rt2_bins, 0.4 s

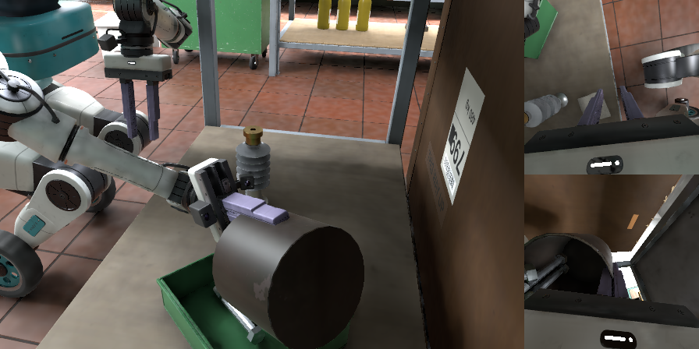R 688 -452 251, 72 -61 33, -34 12 93, 2. L 331 -104 169, 1 -18 -98, -100 3 -2, 40. Camera 755 -867 580, -17 83 -53, 98 21 1

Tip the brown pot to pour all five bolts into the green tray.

0 123 132 127 119 120 128 254 128 128 128 128 128 128 176
